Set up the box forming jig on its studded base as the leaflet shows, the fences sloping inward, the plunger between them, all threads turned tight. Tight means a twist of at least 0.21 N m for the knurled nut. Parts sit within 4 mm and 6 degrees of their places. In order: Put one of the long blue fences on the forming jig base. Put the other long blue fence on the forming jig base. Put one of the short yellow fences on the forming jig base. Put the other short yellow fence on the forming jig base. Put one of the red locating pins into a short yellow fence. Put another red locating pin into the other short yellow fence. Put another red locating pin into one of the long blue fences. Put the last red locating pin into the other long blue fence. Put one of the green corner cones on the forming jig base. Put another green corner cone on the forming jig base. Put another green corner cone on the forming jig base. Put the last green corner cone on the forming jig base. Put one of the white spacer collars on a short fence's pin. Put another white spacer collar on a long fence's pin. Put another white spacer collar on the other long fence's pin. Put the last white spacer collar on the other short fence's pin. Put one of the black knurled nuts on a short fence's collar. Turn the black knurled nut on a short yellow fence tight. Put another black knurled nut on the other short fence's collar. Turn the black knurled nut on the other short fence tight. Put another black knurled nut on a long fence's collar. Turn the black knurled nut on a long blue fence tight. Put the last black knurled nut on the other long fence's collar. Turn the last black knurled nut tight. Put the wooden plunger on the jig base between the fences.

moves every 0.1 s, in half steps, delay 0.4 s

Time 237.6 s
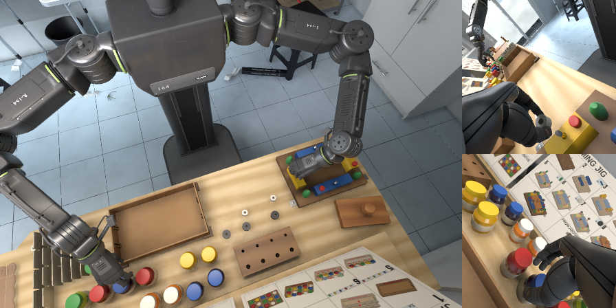C564 R425693255501600500559499419034t512516604i520562605m505563605r491534556l482533550e360621321 L560695330500600499598500520007t513475604i513447605m505462553r492466548l482466543e588622400

hold
hold
L498498501
L496498501
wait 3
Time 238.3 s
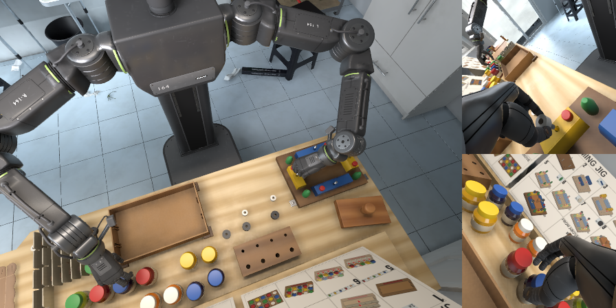C564 R425693255501600500559500419034t512516604i520562605m505563605r491534556l482533550e360621321 L562696331500600500598500521007t513475604i513447605m505462553r492466548l482466543e589622401

L501500502
L501502502
L501506502
L501508502
L501510502
L501508502
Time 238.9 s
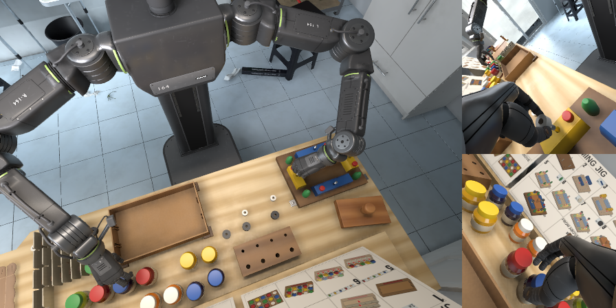C564 R425693255501600500559500419034t512516604i520562605m505563605r491534556l482533550e360621321 L562696331500600500598500521007t513475604i513447605m505462553r492466548l482466543e589622401

L498506501
L498506501
hold
L501504502
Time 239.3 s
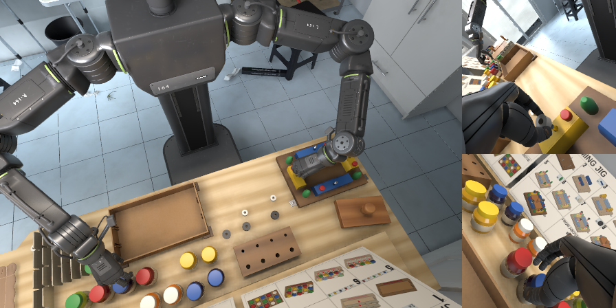C564 R425693255501600500559500419034t512516604i520562605m505563605r491534556l482533550e360621321 L562698331500600500598500521007t513475604i513447605m505462553r492466548l482466543e588622400

L501504502
L499508502
L499510502
L499512502t502486496r500499499l500499499
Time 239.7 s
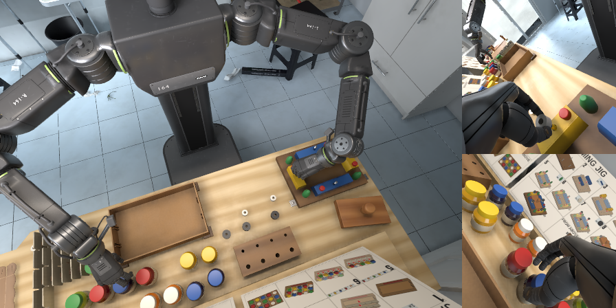C564 R425693255501600500559500419034t512516604i520562605m505563605r491534556l482533550e360621321 L562699331500600500598500520007t513475604i513447605m505462553r492466548l482466543e588623400

L501512502
L501512502
L501512502
L498512501
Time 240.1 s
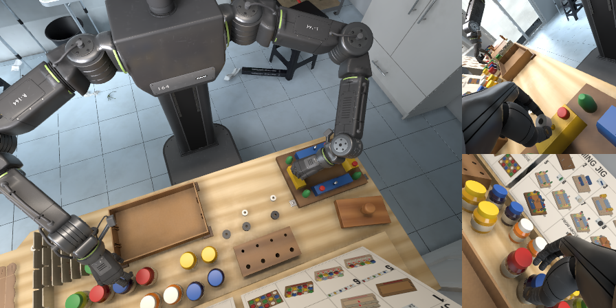C564 R425693255501600500559500419034t512516604i520562605m505563605r491534556l482533550e360621321 L562700331500600500598500520007t513475604i513447605m505462553r492466548l482466543e588624399

L498512501
L498510501
L501508502
L501506502
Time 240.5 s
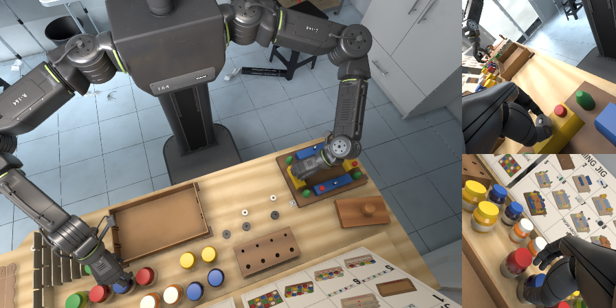C564 R425693255501600500559500419034t512516604i520562605m505563605r491534556l482533550e360621321 L562703331500600500598500521007t514474604i513447605m505462553r492465547l482465542e588625399

L501506502
hold
hold
L501498502
